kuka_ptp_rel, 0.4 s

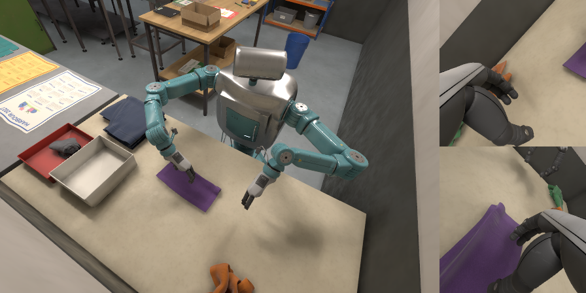R joints 105 28 -83 79 110 -66 -39, 589 -55 883, 1 1 -100, 7 100 1, 75, tips 15 2 125, 22 91 125, 4 92 125. L joints 109 64 -80 125 64 -77 59, 546 245 932, 8 -1 -100, -99 8 -8, 50, tips 15 -14 124, 21 -79 125, 4 -79 125. Torso joints 156. Base. Camera 923 282 1684, -55 -29 -79, -54 84 7

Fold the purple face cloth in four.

R: PTP_REL {A1 -1.32, A2 -0.82, A3 -0.19, A4 -0.53, A5 -0.71, A6 0.83, A7 -0.78}
R: GRIP(64.4)
R: SET_thumb({thumb_x 0.9, thumb_y 9.9, thumb_z 0.0})
R: SET_index({index_x -1.0, index_y -7.4, index_z 0.0})
R: SET_middle({middle_x 0.0, middle_y -4.0, middle_z 0.0})
L: GRIP(49.6)
